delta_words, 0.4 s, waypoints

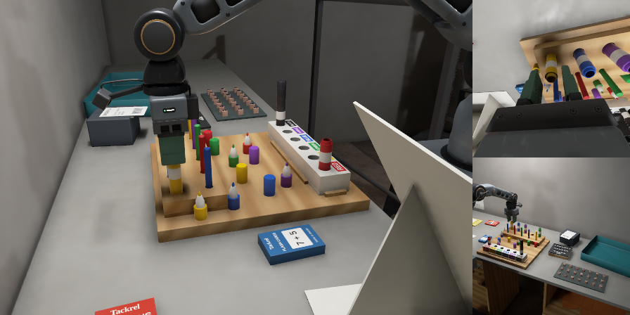R -113 257 586, 0 100 0, -23 0 97, 36. Base. Camera 386, -1 42 91, 100 2 0

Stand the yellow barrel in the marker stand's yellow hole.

R right 1 down 20 B500500500
